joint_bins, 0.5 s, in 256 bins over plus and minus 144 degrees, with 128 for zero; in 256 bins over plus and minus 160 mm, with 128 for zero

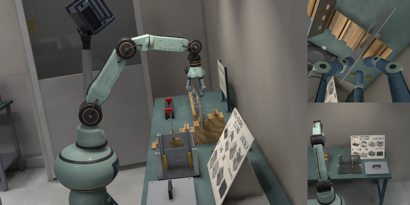R joints -11 24 72 -2 77 9, 535 102 1126, -1 -1 -100, 100 5 -1, 24, tips 0 -20 146, 17 10 146, -17 10 146. Torso joints 276. Base. Camera 454 -1988 1636, -7 97 -24, 99 4 -13

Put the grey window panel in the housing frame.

128 130 126 128 129 130 42 128 128 128 128 128 128 128 128 128 128 128 128 128
